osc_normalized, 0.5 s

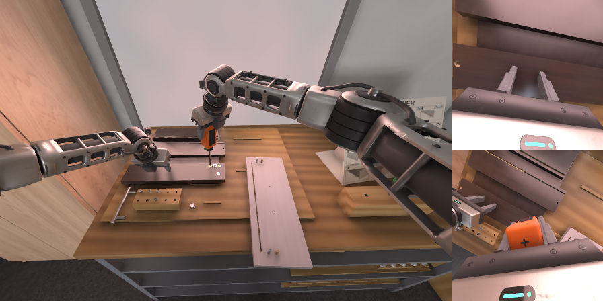R 604 8 202, 32 23 -92, 59 -81 0, 42. L 597 192 54, 37 -5 -93, -14 -99 0, 44. Base. Camera 118 -9 542, 75 -7 -66, -10 -99 0

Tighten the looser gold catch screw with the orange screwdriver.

[0.000, -0.002, -0.030, 0.000, 0.000, 0.000, 0.42, 0.000, 0.000, 0.000, 0.000, 0.000, 0.000, 0.20, 0.000, 0.000, 0.000]
